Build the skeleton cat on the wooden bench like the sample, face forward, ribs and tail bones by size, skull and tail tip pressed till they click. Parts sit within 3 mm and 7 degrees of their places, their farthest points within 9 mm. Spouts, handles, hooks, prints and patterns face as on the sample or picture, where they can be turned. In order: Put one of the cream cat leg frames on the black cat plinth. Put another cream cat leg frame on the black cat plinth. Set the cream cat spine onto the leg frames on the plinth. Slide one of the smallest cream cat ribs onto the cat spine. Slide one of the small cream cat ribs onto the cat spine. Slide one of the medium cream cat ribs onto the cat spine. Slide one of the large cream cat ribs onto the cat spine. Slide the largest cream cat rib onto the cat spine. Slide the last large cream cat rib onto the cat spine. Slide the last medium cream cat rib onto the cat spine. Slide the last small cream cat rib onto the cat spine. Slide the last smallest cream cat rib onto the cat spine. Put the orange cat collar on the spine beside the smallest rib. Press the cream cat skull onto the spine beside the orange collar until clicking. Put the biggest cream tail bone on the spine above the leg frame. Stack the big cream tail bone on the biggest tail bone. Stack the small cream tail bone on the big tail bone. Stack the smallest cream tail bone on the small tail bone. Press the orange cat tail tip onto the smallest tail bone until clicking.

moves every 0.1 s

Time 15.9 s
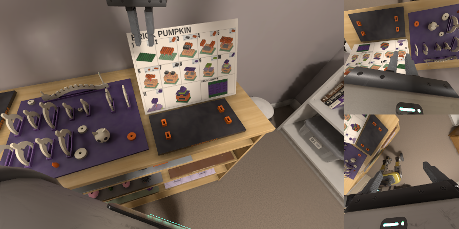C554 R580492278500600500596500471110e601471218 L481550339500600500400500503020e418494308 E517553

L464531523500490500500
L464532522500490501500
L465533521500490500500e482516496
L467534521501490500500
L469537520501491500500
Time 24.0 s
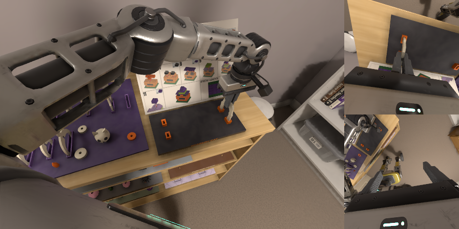C554 R580492278500600500596500471110e601471218 L551607340501600500404501472005e488533311 E517553

L499501501500500500509
hold
hold
L500498499
L500492499
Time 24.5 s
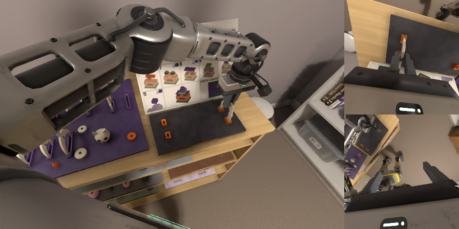C554 R580492278500600500596500471110e601471218 L551607340501600500404501472014e487533311 E517553

L499484500
L492476501
L481472503500499500506
L466479505
L454489505e454480518
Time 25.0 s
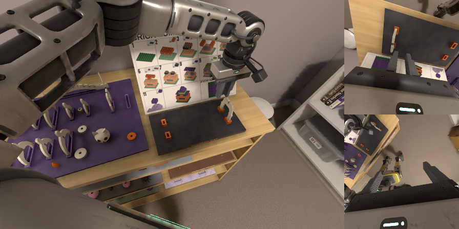C554 R580492278500600500596500471110e601471218 L540596341501600501404501471020e476523317 E517553

L448496506e451484515
L447499506e451488511
L447500506499499501500e452489506
L448499506
L448499506
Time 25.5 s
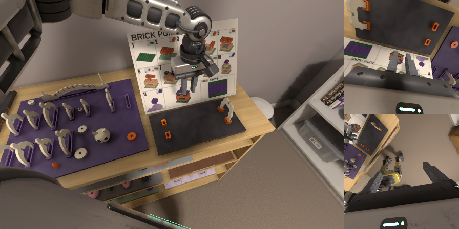C554 R580492278500600500596500471110e601471218 L511595344501600500405501470020e449516322 E517553

L447499506
L447499506
L447500506500499501500
L448499506e459497488
L448499507e460496485
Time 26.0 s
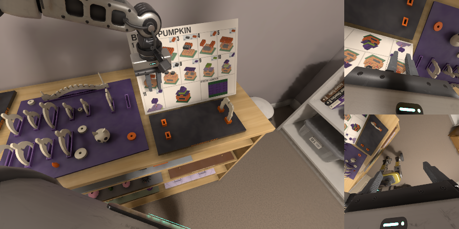C554 R580492278500600500596500471110e601471218 L481594348500600500405500469020e423514317 E517553

L447499507
L447499506500499500500
L447499506
L448499506
L449500506
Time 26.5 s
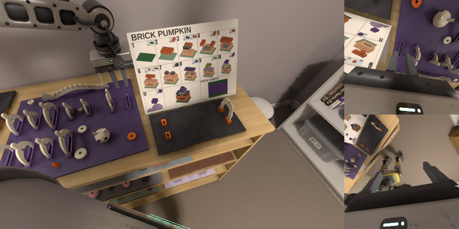C554 R580492278500600500596500471110e601471218 L452594351501600500405501468020e402517306 E517553

L451501506500499501500
L460505505
L472510504
L485515502
L496515501
